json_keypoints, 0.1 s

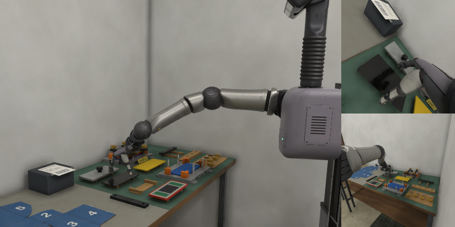R 697 -140 894, 0 0 -100, 92 -38 0, 81, tips 13 -11 103, 20 89 104, 5 89 106, -8 34 55. Base. Camera 361 1003 1307, 12 -98 -15, -99 -13 2
{"arm": {"points": [697.6, -140.7, 1013.9, 650.7, -121.2, 894.1, 743.6, -159.7, 893.6], "thumb": [12.7, -10.9, 103.1], "index": [19.7, 89.0, 104.3], "middle": [5.1, 89.3, 105.6], "ring": [-8.3, 33.7, 55.2]}, "base": [0.0, 0.0, 0.000]}

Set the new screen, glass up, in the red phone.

{"arm": {"points": [696.9, -141.1, 995.7, 650.6, -122.8, 875.5, 743.5, -161.4, 875.9], "thumb": [12.8, -11.1, 102.9], "index": [19.6, 88.4, 104.4], "middle": [5.0, 89.5, 105.5], "ring": [-8.3, 33.7, 55.3]}, "base": [0.0, -0.1, 0.000]}
